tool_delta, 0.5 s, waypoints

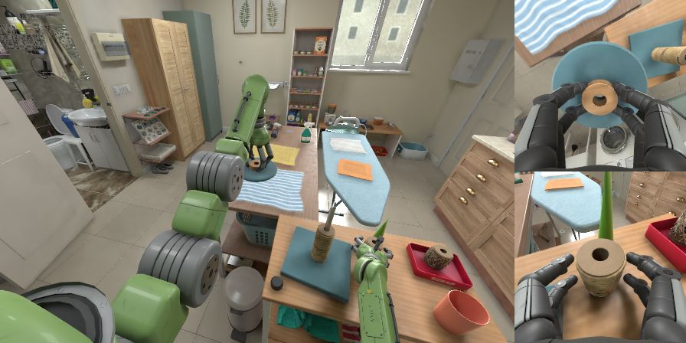R 470 699 477, 52 50 69, 80 0 -60, 75, tips 19 -46 147, 18 45 147, -18 45 146, -18 -45 146. L -3 369 600, 1 100 0, 75 0 -66, 33, tips 19 24 146, 18 -26 146, -18 -25 146, -18 24 146. Camera 748, 0 56 83, 100 0 0

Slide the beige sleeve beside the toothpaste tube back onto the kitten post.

R500501500500500500483t500509500i500491500m500491500r500509500 L500500499500500500485t499468484i502545474m502544476r502458477
